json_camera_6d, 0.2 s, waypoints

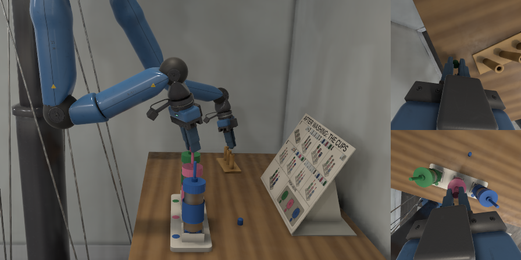R -7 45 1136, 22 89 40, 52 24 -82, 16. L 161 66 1781, 23 96 13, -45 23 -86, 16. Base. Camera 586, 3 -96 -27
{"right": {"position": [-0.007, 0.045, 1.136], "rotation": [0.826, -0.390, 0.407, 0.517, 0.238, -0.822], "gripper": 0.016}, "left": {"position": [0.161, 0.066, 1.781], "rotation": [0.860, -0.140, -0.491, -0.455, 0.228, -0.861], "gripper": 0.016}, "base": [0.000, 0.000, 0.000]}

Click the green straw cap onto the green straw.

{"right": {"position": [-0.007, 0.047, 1.137], "rotation": [0.827, -0.394, 0.402, 0.516, 0.248, -0.820], "gripper": 0.008}, "left": {"position": [0.162, 0.067, 1.782], "rotation": [0.859, -0.135, -0.494, -0.459, 0.224, -0.860], "gripper": 0.008}, "base": [0.001, 0.000, 0.000]}
